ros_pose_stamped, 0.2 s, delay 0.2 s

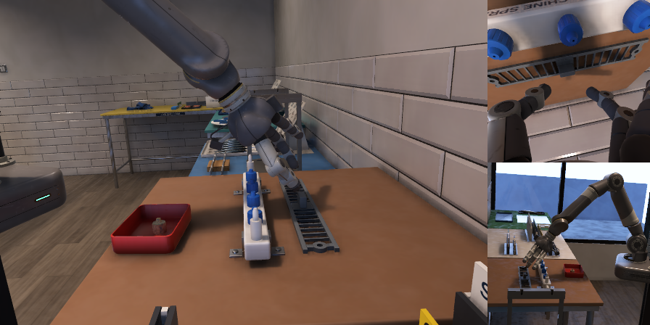R 632 301 92, 49 30 -82, -23 95 21, 62, tips 0 -43 176, 30 125 156, 0 42 178, -30 125 157. Camera 799 -387 296, -35 90 -25, 93 35 -5
pose: {position: {x: 0.6325, y: 0.3013, z: 0.0919}, orientation: {x: -0.080, y: 0.949, z: 0.136, w: 0.272}}
gripper: {position: 0.0616}
thumb: {thumb_x: 0.0000, thumb_y: -0.0434, thumb_z: 0.1758}
index: {index_x: 0.0303, index_y: 0.1252, index_z: 0.1564}
middle: {middle_x: 0.0000, middle_y: 0.0416, middle_z: 0.1778}
ring: {ring_x: -0.0303, ring_y: 0.1246, ring_z: 0.1568}

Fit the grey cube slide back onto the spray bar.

pose: {position: {x: 0.6367, y: 0.3066, z: 0.0763}, orientation: {x: -0.156, y: 0.936, z: 0.120, w: 0.293}}
gripper: {position: 0.0622}
thumb: {thumb_x: 0.0000, thumb_y: -0.0442, thumb_z: 0.1758}
index: {index_x: 0.0303, index_y: 0.1252, index_z: 0.1565}
middle: {middle_x: 0.0000, middle_y: 0.0419, middle_z: 0.1778}
ring: {ring_x: -0.0303, ring_y: 0.1239, ring_z: 0.1575}
